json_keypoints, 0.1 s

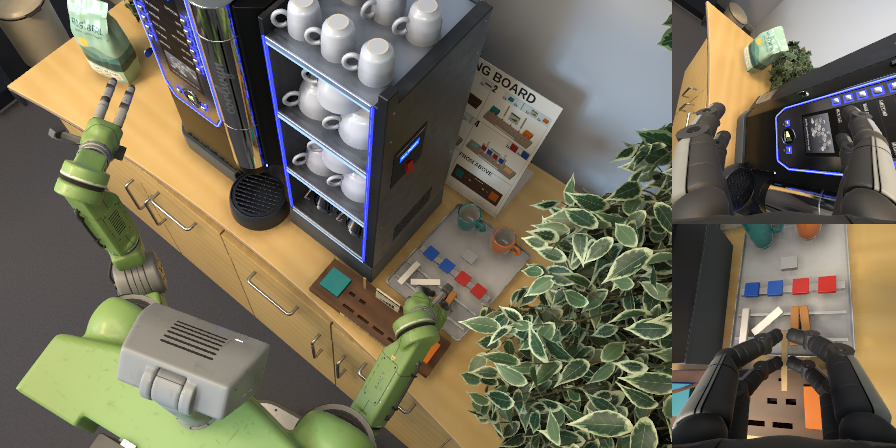R 517 -214 91, 59 4 -81, -18 -97 -18, 2, tips 18 -8 146, 18 10 146, -18 9 146, -18 -9 145. L 443 524 441, 74 50 -44, 60 -20 78, 126, tips 18 74 147, 18 -74 147, -18 -74 147, -18 74 147. Base. Camera -19 -275 1493, 39 23 -89, 47 -88 -2
{"right": {"points": [445.9, -218.7, 187.9, 518.6, -203.1, 93.1, 514.7, -224.5, 89.2], "thumb": [18.2, -7.9, 145.8], "index": [18.4, 10.2, 145.6], "middle": [-18.4, 9.3, 145.6], "ring": [-18.4, -8.8, 145.4]}, "left": {"points": [353.3, 464.4, 493.5, 486.1, 509.8, 497.3, 399.0, 539.1, 383.8], "thumb": [18.4, 74.0, 146.6], "index": [18.4, -74.1, 146.5], "middle": [-18.4, -74.1, 146.5], "ring": [-18.4, 74.1, 146.5]}, "base": [0.0, 0.0, 0.000]}

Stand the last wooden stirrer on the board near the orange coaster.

{"right": {"points": [430.5, -218.3, 174.1, 517.8, -203.1, 92.6, 514.4, -222.2, 87.8], "thumb": [18.2, 8.2, 137.3], "index": [18.4, -12.0, 134.0], "middle": [-18.4, -12.7, 133.7], "ring": [-18.4, 11.3, 134.4]}, "left": {"points": [353.2, 464.1, 493.3, 486.1, 509.6, 497.3, 399.2, 539.0, 383.6]}}
